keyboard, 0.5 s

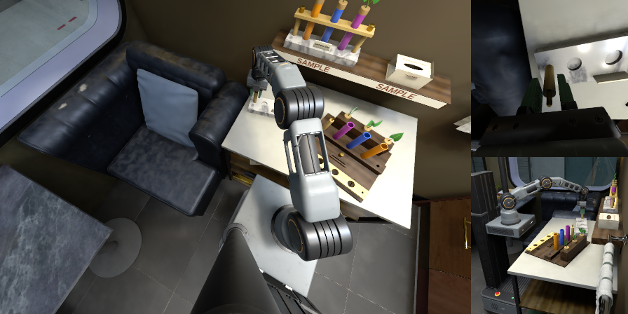R 103 608 584, 0 100 0, 96 0 -27, 29. Base. Camera 701, 0 93 37, 100 0 0

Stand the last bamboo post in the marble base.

> d46 r77 s24 e7 z13
